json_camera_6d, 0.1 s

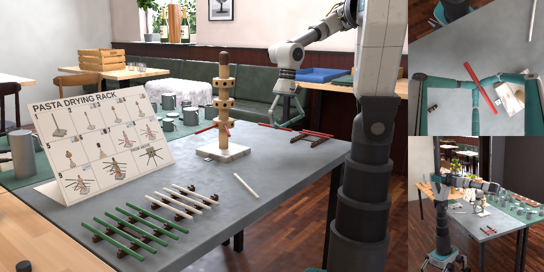R 272 -5 1334, -12 98 15, -98 -15 16, 4, tips 0 -5 166, 13 8 167, -5 2 167. Base. Camera 470, -1 -96 -29
{"arm": {"position": [0.272, -0.005, 1.334], "rotation": [-0.181, 0.128, -0.975, -0.976, -0.146, 0.162], "gripper": 0.004, "thumb": [0.000, -0.005, 0.166], "index": [0.013, 0.008, 0.167], "middle": [-0.005, 0.002, 0.167]}, "base": [0.000, 0.000, 0.000]}

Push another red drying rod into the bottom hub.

{"arm": {"position": [0.214, -0.005, 1.279], "rotation": [-0.168, 0.042, -0.985, -0.968, -0.197, 0.156], "gripper": 0.000, "thumb": [0.000, 0.000, 0.164], "index": [0.006, 0.004, 0.164], "middle": [0.001, -0.001, 0.164]}, "base": [0.000, 0.000, 0.000]}
